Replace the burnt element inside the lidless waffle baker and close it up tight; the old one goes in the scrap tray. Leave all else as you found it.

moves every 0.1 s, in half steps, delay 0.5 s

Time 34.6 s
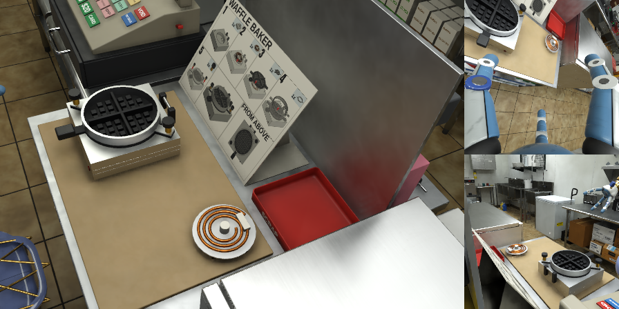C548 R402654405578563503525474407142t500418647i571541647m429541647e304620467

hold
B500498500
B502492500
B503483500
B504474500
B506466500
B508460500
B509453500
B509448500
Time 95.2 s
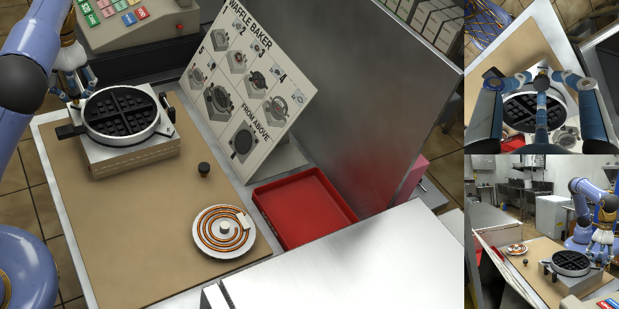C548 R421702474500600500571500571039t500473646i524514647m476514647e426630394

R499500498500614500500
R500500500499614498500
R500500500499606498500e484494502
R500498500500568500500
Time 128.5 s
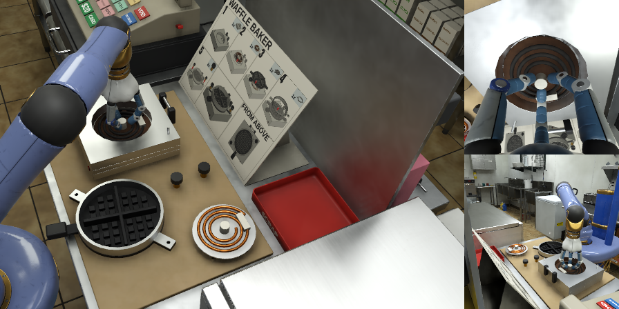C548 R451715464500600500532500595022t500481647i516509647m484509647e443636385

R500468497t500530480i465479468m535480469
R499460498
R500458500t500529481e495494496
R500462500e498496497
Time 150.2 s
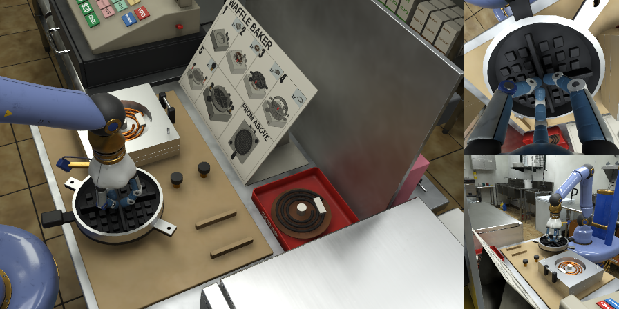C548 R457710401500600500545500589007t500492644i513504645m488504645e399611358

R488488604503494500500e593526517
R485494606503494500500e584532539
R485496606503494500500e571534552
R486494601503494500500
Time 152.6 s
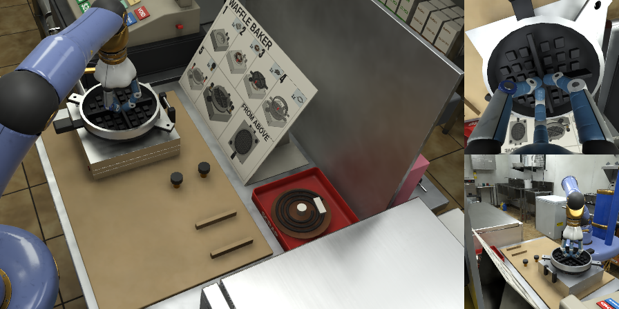C548 R450702463499600503530498595007t500492644i512504645m487504645e434628382

R500502500
R500500497
hold
R499498498500498500500
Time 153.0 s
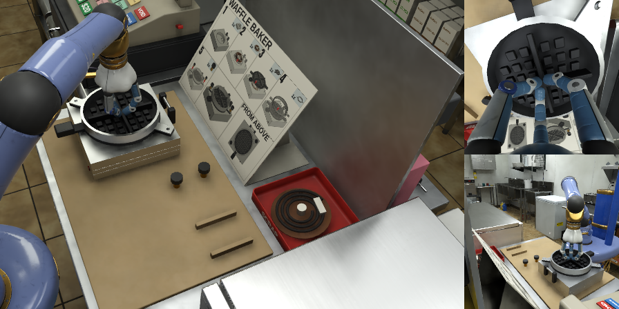C548 R450706463499600503531498595007t500492644i512504645m487504645e434629383

hold
hold
R499502498500502500500t499517490i476488484m525487483
R499500498t500499500i499500500m501500500
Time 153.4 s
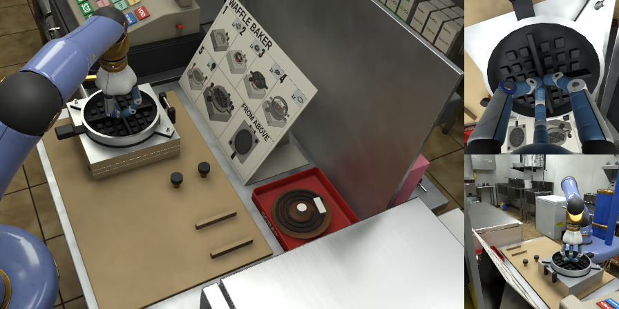C548 R450707463500600503530497595007t500492644i512504645m487504645e435629383

Ri501500500m499500500
Rt500498500i501501500m499500500
Rt500499499i501501499m499501499
R502496499500498500500t500498499i501501499m499501499
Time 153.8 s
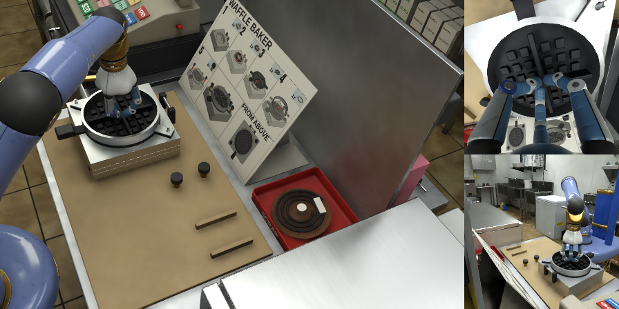C548 R450707463500600503530497595007t500492644i512504645m487504645e434629383

R507474493503496498500t500488501i507506500m493506500
R519452482510490490500t500479501i513510500m487510500e483474458
R540450457526474471500t500477502i517513501m484512501e454444410
R560462433539458455500t500482501i515510501m486510501
R570476419532452452500i508505501
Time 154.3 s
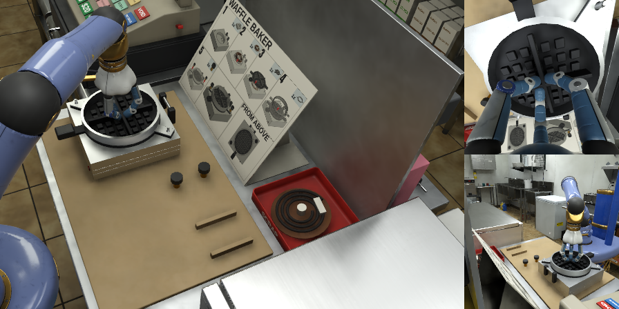C548 R450707463500600503531497595012t500490645i515506646m485505646e434629383

R574490421517452458500i503502500
R579504424498452472500
R580516423481452487500
R581534430465452505500
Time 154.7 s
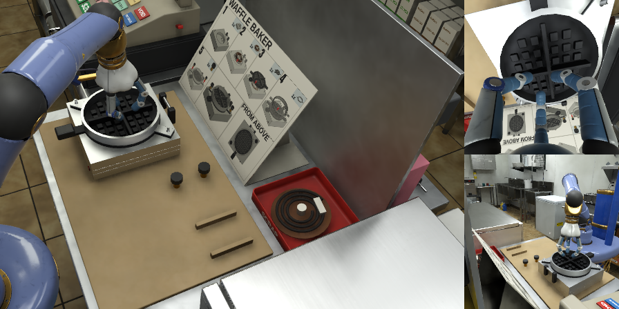C548 R455700459509599513520485597042t500471646i526514646m474513646e429622373

R573552441452452519500
R554566459448458527500
R531566475454466528500
R513542491471480518500
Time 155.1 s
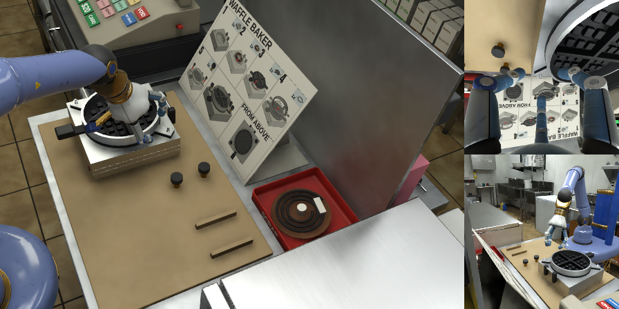C548 R471697442528590534477472593062t500461647i534519647m466519646e415614355

Re524524517
R499500498
R499500498499500498500
R500500500
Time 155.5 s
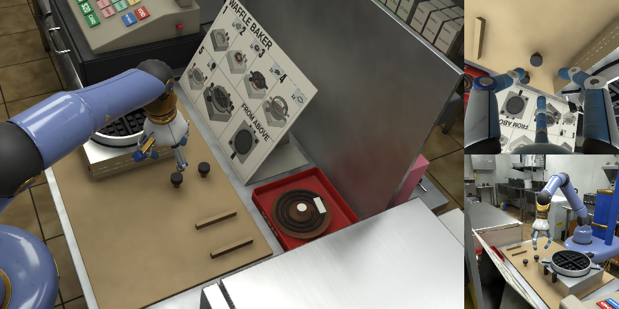C548 R485707429508599513447494584062t500461646i534520646m466519646e440626353

R500502500t500503500i498499500m502499500
R500516500t500505500i496498500m504498500
R501530502m504498500
R501536502t500505500i496497500m504498500
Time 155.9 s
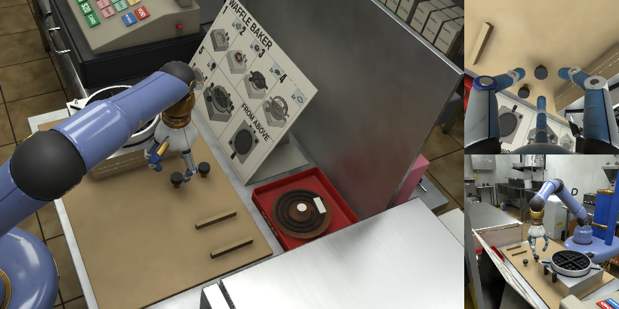C548 R487712427500600501440499580062t500461646i534520646m466519646e448633358

R500532500t500504500i496497500m504498500
R500524500t500504499i495497499m506497499
R500516500t500516494i481489492m520489492
R500508500t500503499i496498499m504498499
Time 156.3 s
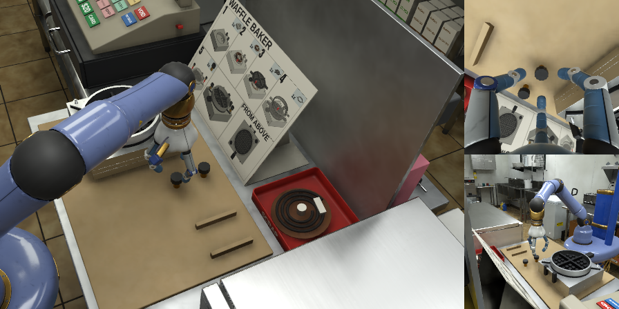C548 R487714427500600500439500580059t500464646i532519646m467519646e448633358

Rt500497502i503502502m497502502
Rt500491503i510506504m490505504
Rt500495502i506504502
Rm498501500
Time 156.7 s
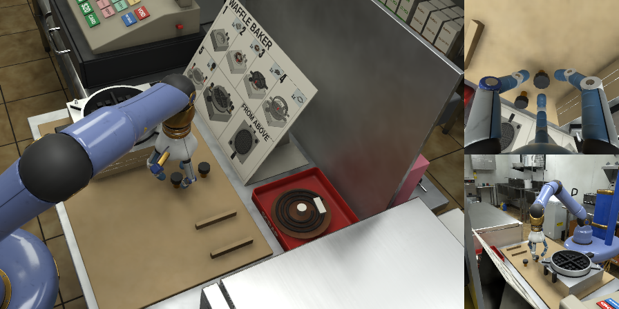C548 R487721427500600500439500580047t500469646i528516646m472516646e450635358

Rt500503500i498499500m503499500
Rt500509500i492495500m508496500
Rt500512500i490494500m510494500
Rt500505500i495497500m504497500
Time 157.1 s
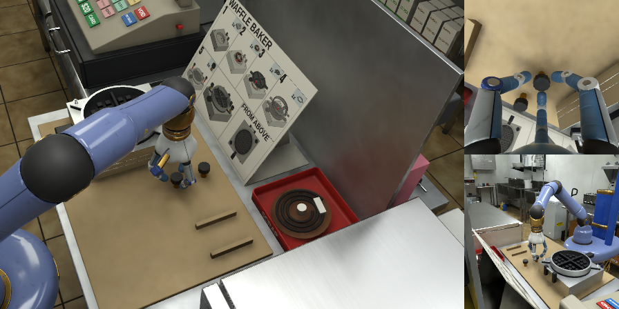C548 R487722427500600500440500580042t500471646i525514646m475514646e450636359

Rt500506498i493496497m508495497
Rt500512494i485491492m516491492
R500498500t500519491i477487487m523487486
R500488500t500519491i478487487m523487486
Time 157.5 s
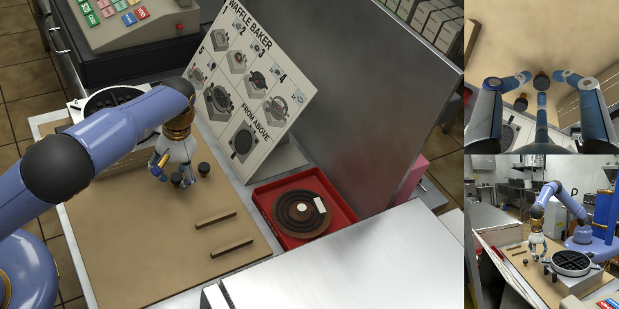C548 R487722427500600500440500580037t500474647i523514647m477513647e450636359

R500478500
R500464500m522487487
R500452500
R499448498
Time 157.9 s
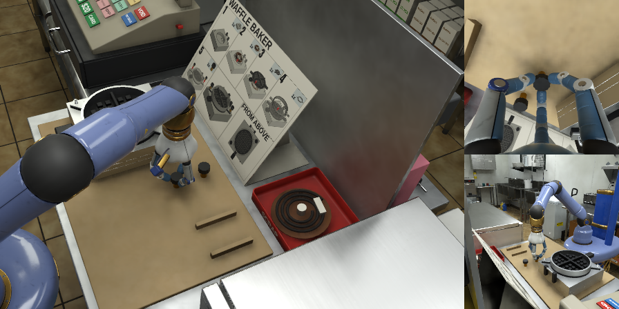C548 R487722427500600500440500580025t500480646i518510645m483510646e450636359

R500454500
R500472500
hold
hold
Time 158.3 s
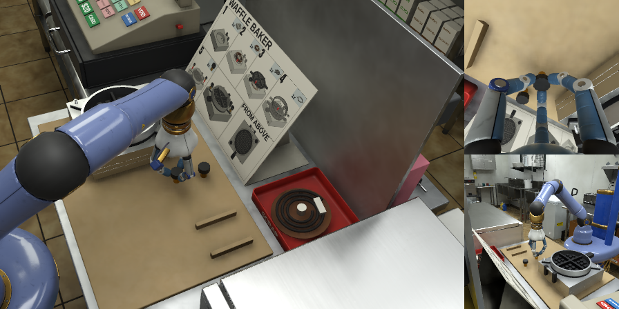C548 R487716427500600500440500580024t500481646i517510645m483510645e449634358

hold
hold
R482486513500474500500e504504499
R462474527500446500500
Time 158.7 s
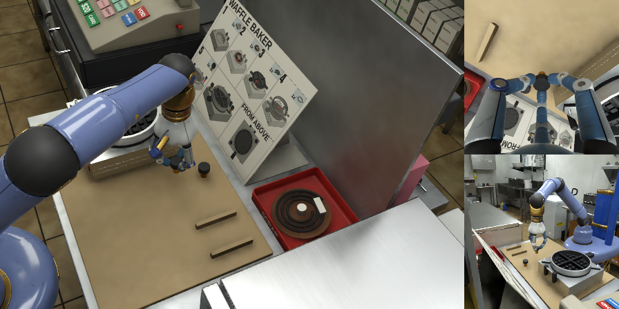C548 R487708427500600500439500580024t500481646i517510645m483510645e446632358

R445462539500436500500
R432456549500434500500
R420458557500434500500
R416464557498436501500
R412474560498436501500
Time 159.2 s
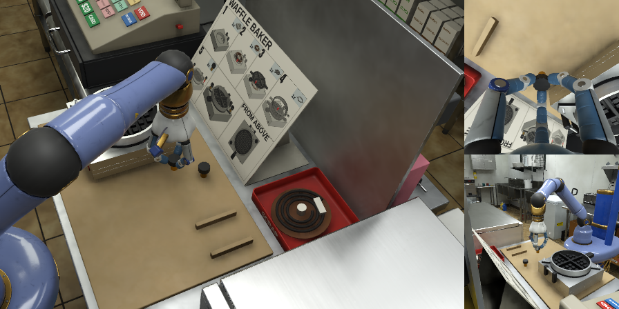C548 R484706429500600500429500571024t500481646i517510645m483510645e446632358

R412484563501436502500m521486487
R410492564501436502500e506514547
R412496563501436502500e505520553
R410498564501436502500e500520559
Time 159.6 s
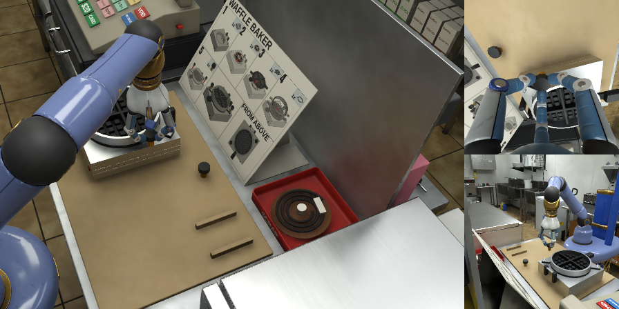C548 R469697440501600500404501528024t500481646i517510645m483510645e444630362

R409500562500436500500e494520563
R412500560500436500500e489522567
R416500557501436502500
R430502550501436502500
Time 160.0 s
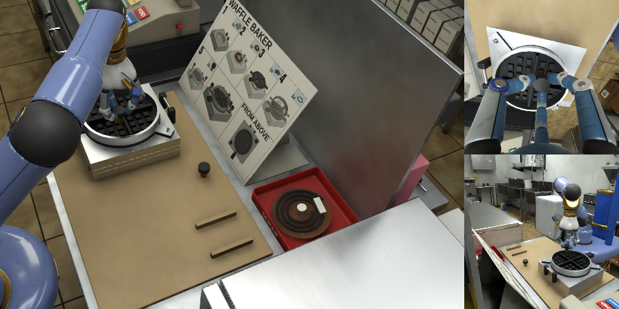C548 R450694454500600500402500480024t500480646i517510645m483510645e444632371

R448504537503440500500
R472502520503464500500
hold
hold
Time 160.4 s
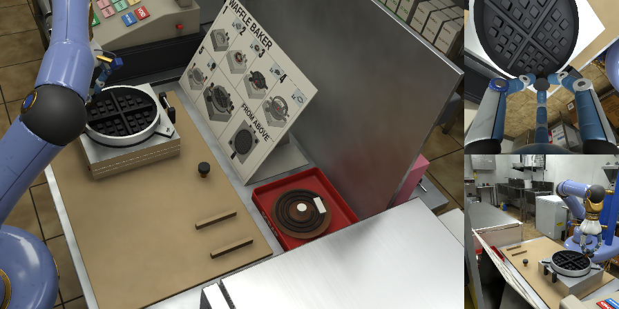C548 R430694467500600499423500436024t500480646i517510645m483510645e443636386

R502500499500500500500
hold
hold
R500508500
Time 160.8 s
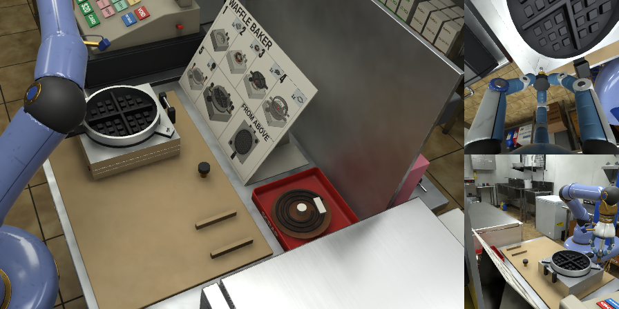C548 R421695474500600500449500414024t500480646i517510645m483510645e440640395

R497516500i480487488m521485487
R500518500
R500514500
R500512500
R500510500
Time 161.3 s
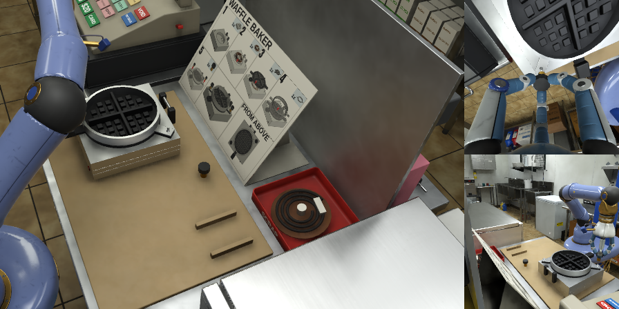C548 R421695474500600500449500414024t500480646i517510645m483510645e440641395

R500508500
R500508500
R500508500
R499508498
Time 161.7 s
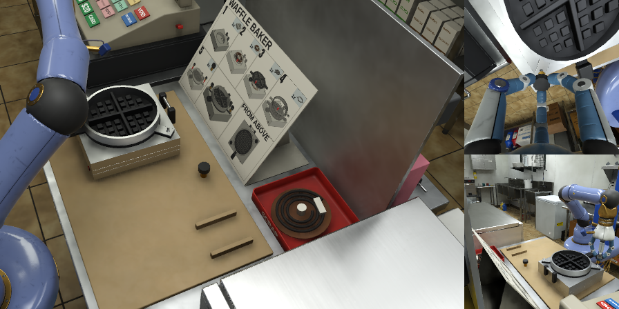C548 R421699474500600500449500414024t500480646i517510645m483510645e441641395

R500506497
R499504498
hold
hold
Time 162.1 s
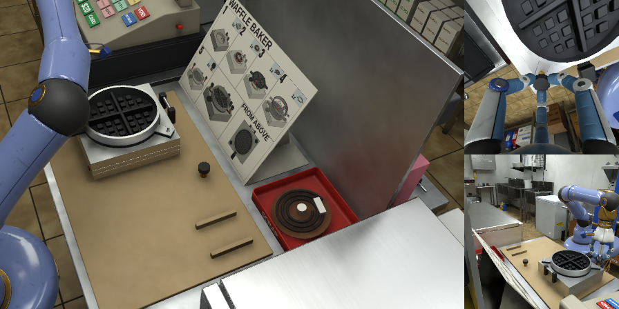C548 R421701474500600500449500414024t500480646i517510645m483510645e441642395

R500504500500516500500
R500504500500536500500e497498500
R499504498498568501500
R499504498498598501500
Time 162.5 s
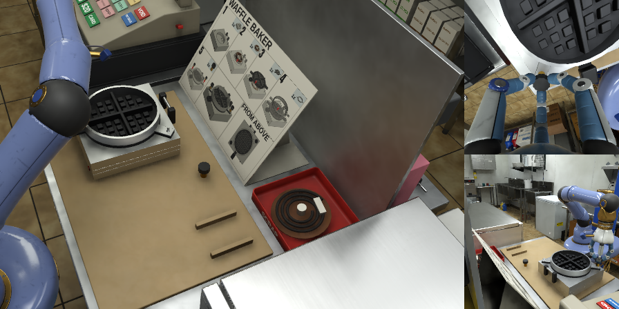C548 R421702474500600500449500414023t500480646i517510645m483510645e442642395

R499504498500612500500
R499504498500614500500e477476495
R500504497498616501500
R500504497498616501500
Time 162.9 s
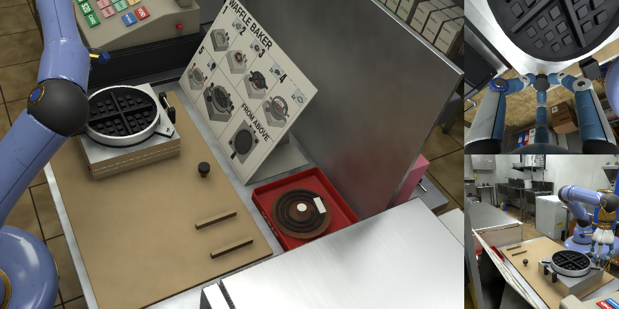C548 R421702474500600500434501425023t500480646i517510645m483510645e441642395

R499504498500614500500
R499504498500614500500
R500504497498614501500e476484500
R500504497498616501500i481487489m520485487
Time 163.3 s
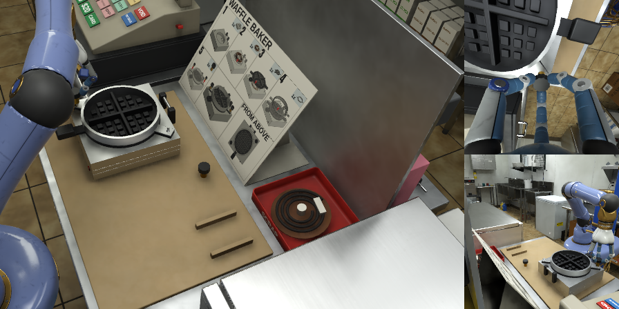C548 R421702474500600501400500497023t500480646i517510645m483510645e436636394

R499504498500616500500
R499504498500614500500
R499504498500614500500e478490501
R498504497500616500500
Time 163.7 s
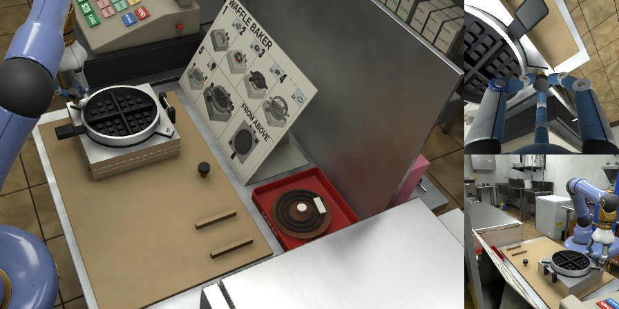C548 R421702474500600500432500574023t500480646i517510645m483510646e429631393

R498504497500616500500
R499504498500616500500
R499504498500614500500
R499504498500614500500
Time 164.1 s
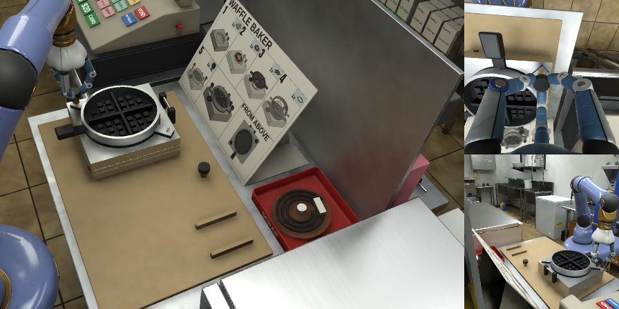C548 R421702474500600500511500599023t500480646i517510645m483510646e423628394

R499504498500616500500
R499504498500616500500
R499504498500614500500e486496500
R499506498500614500500
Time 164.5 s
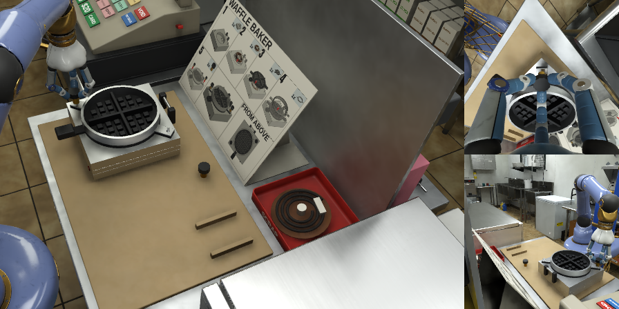C548 R421702474500600500582500557023t500481646i517510645m483510646e418626394

R499506498500614500500
R499504498499614498500
R499504498499616498500
R499504498500608500500
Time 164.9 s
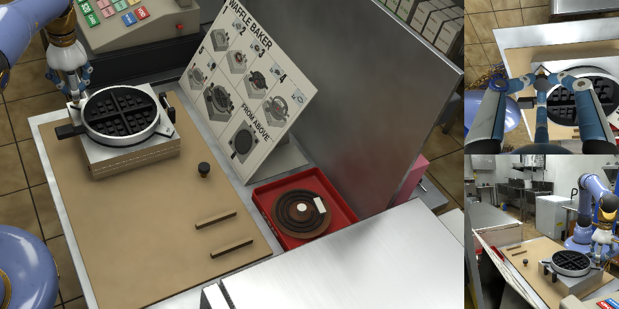C548 R421702474500600500597500475023t500480646i517510645m483510645e413624395

R499504498500568500500
hold
hold
Rt500519490m519484487
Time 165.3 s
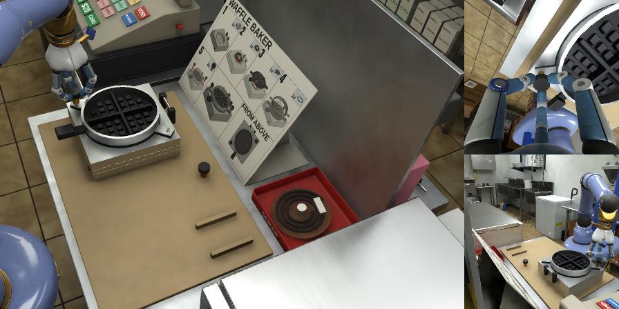C548 R421702474500600500545500411023t500480646i517509645m483510645e409623395

Rt500514493i485490492m515488491
R499504498498498501500t500505498i495496498m505496498
R500502500498496501500t500499500i501500500m500501500
R500498500498494501500t500499500i501501500m499501500
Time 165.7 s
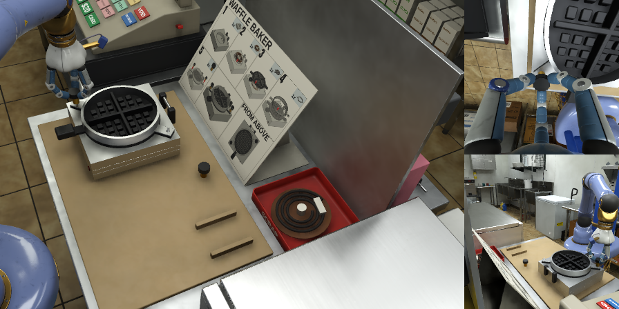C548 R421702474500600501506501400023t500480646i517509645m483510645e407623395

R500498500500484500500t500499500i502501500m499501500
R500498500500446500500t500498500i502501500m498501500
R500498500500408500500t500497500i503501500m497502500
R500500500500388500500t500497500e524504495
R500500500500384500500i502501500
R502500499501384502500t500498500i502501500m498501500
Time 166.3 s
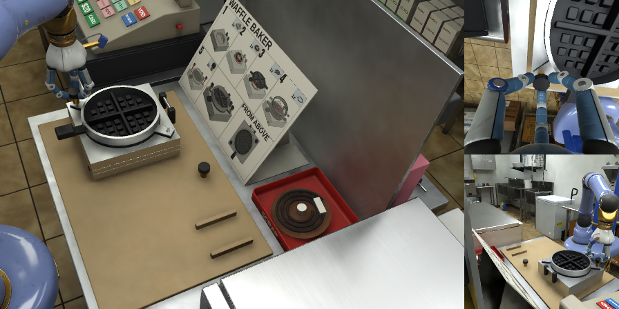C548 R421702474500600500509500400027t500478646i519510646m482511646e407623396

R500500500500384503500i501501500
R500500500500384500500
R500500500500384500500
R500500497500384500500i501501500
